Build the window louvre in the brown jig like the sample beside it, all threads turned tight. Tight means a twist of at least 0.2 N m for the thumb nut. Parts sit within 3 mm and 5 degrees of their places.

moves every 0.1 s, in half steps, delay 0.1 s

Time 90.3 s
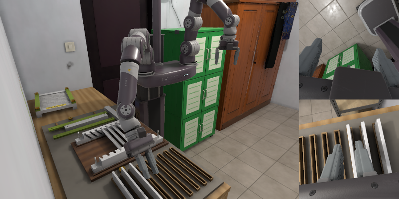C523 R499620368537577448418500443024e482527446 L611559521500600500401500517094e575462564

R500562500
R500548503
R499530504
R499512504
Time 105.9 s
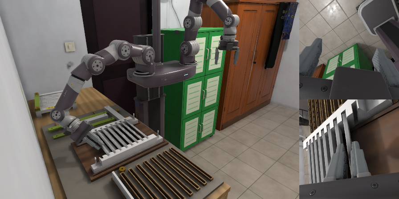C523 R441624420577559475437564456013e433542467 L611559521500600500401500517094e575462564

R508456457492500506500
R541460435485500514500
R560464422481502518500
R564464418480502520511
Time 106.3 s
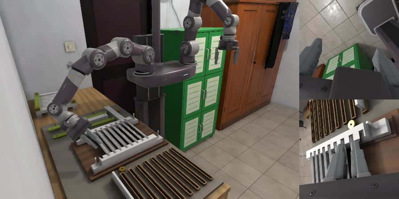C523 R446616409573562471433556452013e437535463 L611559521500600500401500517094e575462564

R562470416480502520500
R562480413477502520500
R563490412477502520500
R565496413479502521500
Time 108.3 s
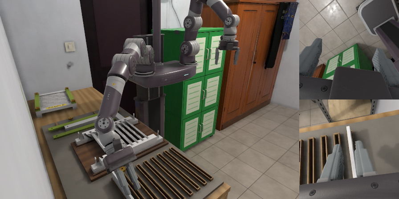C523 R484624356542568440418500442024e472543444 L611559521500600500401500517094e575462564

R500550503
R500528503
R502512504
hold
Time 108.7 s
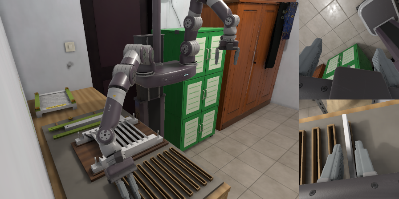C523 R484632356542568440418500442024e472550444 L611559521500600500401500517094e575462564

hold
R499496502
hold
R500498503500500500476
hold
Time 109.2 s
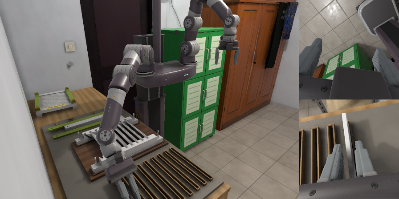C523 R483632356542568440418500442024e472551444 L611559521500600500401500517094e575462564

hold
hold
R500496503
R500476503
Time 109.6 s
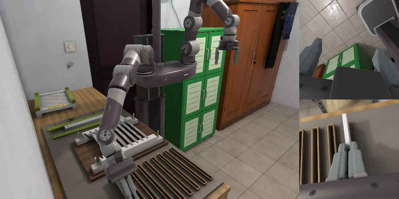C523 R483632356542568440418500443007e472550444 L611559521500600500401500517094e575462564

R500454503
R500438503
R496434507
R477444530505500494500
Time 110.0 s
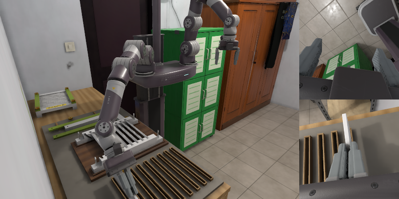C523 R483622356542568440418500443007e472542444 L611559521500600500401500517094e575462564

R455458551510500485500
R444464565513498482500
R440464569514498481500
R437468570516500479500
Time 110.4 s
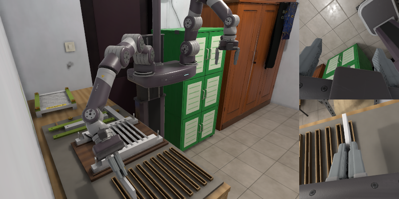C523 R472612368550567445419515443007e462529449 L611559521500600500401500517094e575462564

R437476572516500479500
R437484572516498479500
R434490573516498479500
R433496574516500479500
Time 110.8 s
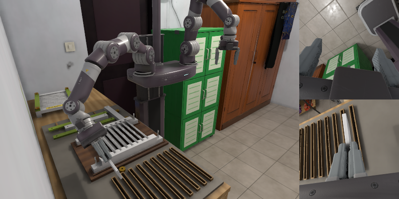C523 R457609384561564453423533446007e450527455 L611559521500600500401500517094e575462564

R433500574516500479500
R434502573514498478500
R436506574514498478500
R437508572516500479500
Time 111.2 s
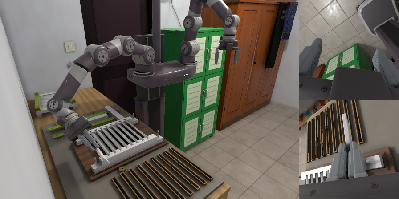C523 R444609397570559459429549450007e441531460 L611559521500600500401500517094e575462564

R438508568514500481500
R450508557510500485500
R466506542509500489500
R483502522505500494500
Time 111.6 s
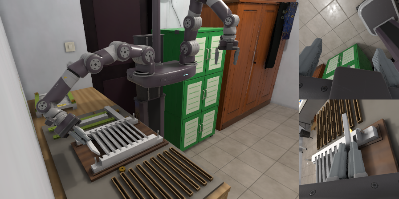C523 R431611411577553464436563456007e430542468 L611559521500600500401500517094e575462564

R496500507
hold
hold
R503516503
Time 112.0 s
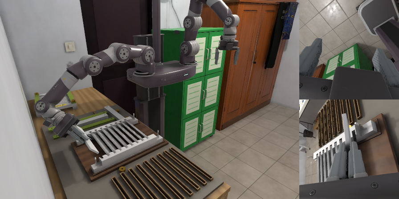C523 R431611411578552464437564456007e430544468 L611559521500600500401500517094e575462564

R505534504
R507532504
R509520505500500500500
R509512508
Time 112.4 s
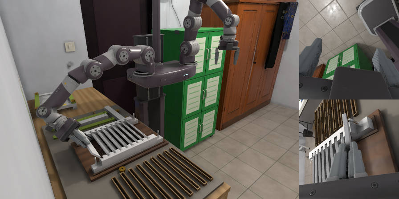C523 R432618412578552465437564456007e430548468 L611559521500600500401500517094e575462564

R509508508
hold
R502500501
hold
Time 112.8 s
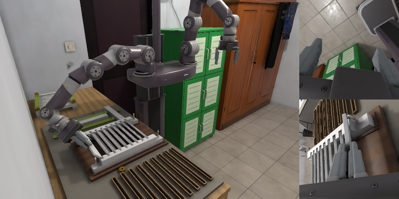C523 R433619413578552465437564456007e430549469 L611559521500600500401500517094e575462564

hold
R509512508
R518524513
R521528516
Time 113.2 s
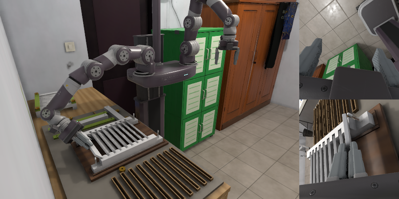C523 R434621414578552465437564456007e430549469 L611559521500600500401500517094e575462564

R521528516
R519526514
R516522512
R509510508
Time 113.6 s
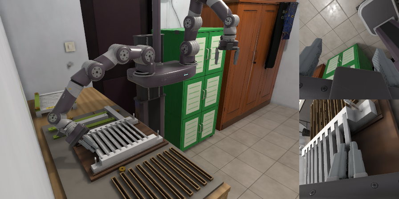C523 R439628417578552465437564456007e431550469 L611559521500600500401500517094e575462564

hold
hold
hold
R502498501500500500510
R502498501500500500506
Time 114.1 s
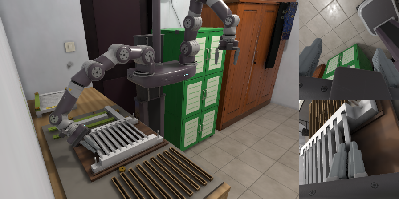C523 R439629417578552465437564456007e431550469 L611559521500600500401500517094e575462564

hold
hold
R500496500
R491484495
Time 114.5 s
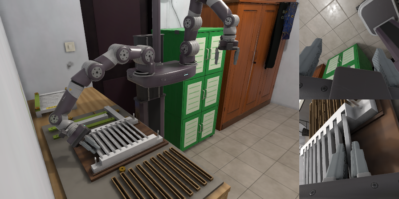C523 R439628417578552465437564456013e431550469 L611559521500600500401500517094e575462564

R481470489
R475460483
R475454483502502501500
R489458501507518504500
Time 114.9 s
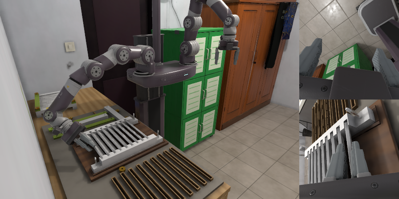C523 R434621414577553465437564457013e431548469 L611559521500600500401500517094e575462564

R506462521515538505500
R514462533519546506500
R515462537520548507531
R515464537522548506500
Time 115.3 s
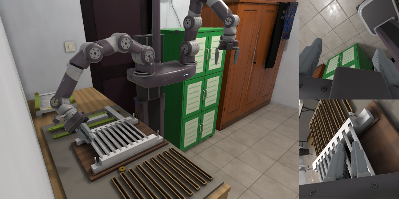C523 R436613419561561449425565488022e433523474 L611559521500600500401500517094e575462564

R514468539523550504500e532402528 Le502500501
R514472542523552504500
R516476543526554501500
R519482548528558498500
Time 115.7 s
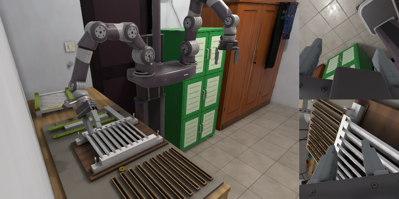C523 R438607428536572441427561530044e442503481 L611559521500600500401500517094e575462564

R521488555529564494500
R523496559530570489500
R524504564532574485500
R529508570531582479500
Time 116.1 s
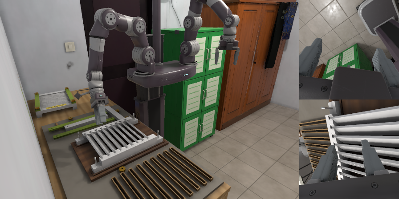C523 R442606440514582445454555570044e450494486 L611559521500600500401500517094e575462564

R532512576531588474500
R535514578529590470500
R535516576525588468500
R530514563518572473500
